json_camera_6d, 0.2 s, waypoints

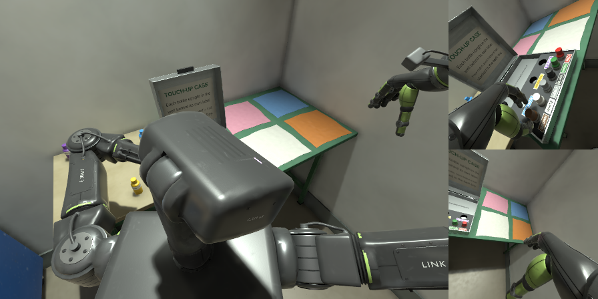R 398 -81 524, 1 73 68, 1 -68 73, 96, tips 15 -12 123, 21 106 124, 4 106 125, -13 107 122, -28 104 102. L -76 111 776, 5 71 71, -10 71 -70, 36, tips 15 -21 125, 24 -72 126, 6 -72 125, -10 -41 66, -22 -40 59. Base. Camera 1497, -1 -73 -68
{"right": {"position": [0.398, -0.081, 0.524], "rotation": [-1.000, -0.001, 0.009, 0.007, -0.679, 0.735], "gripper": 0.096, "thumb": [0.015, -0.012, 0.123], "index": [0.021, 0.106, 0.124], "middle": [0.004, 0.106, 0.125], "ring": [-0.013, 0.107, 0.122], "little": [-0.028, 0.104, 0.102]}, "left": {"position": [-0.076, 0.111, 0.776], "rotation": [0.994, 0.036, -0.099, -0.095, 0.706, -0.701], "gripper": 0.036, "thumb": [0.015, -0.021, 0.125], "index": [0.024, -0.072, 0.126], "middle": [0.006, -0.072, 0.125], "ring": [-0.010, -0.041, 0.066], "little": [-0.022, -0.040, 0.059]}, "base": [0.000, 0.000, 0.000]}

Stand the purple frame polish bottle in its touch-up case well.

{"right": {"position": [0.398, -0.081, 0.525], "rotation": [-1.000, 0.000, 0.009, 0.007, -0.678, 0.735], "gripper": 0.096, "thumb": [0.015, -0.012, 0.123], "index": [0.021, 0.106, 0.124], "middle": [0.004, 0.106, 0.125], "ring": [-0.013, 0.107, 0.122], "little": [-0.028, 0.104, 0.102]}, "left": {"position": [-0.076, 0.103, 0.767], "rotation": [0.994, 0.037, -0.098, -0.095, 0.705, -0.703], "gripper": 0.035, "thumb": [0.015, -0.022, 0.124], "index": [0.024, -0.072, 0.126], "middle": [0.006, -0.072, 0.125], "ring": [-0.010, -0.041, 0.066], "little": [-0.021, -0.039, 0.060]}, "base": [0.000, 0.000, 0.000]}
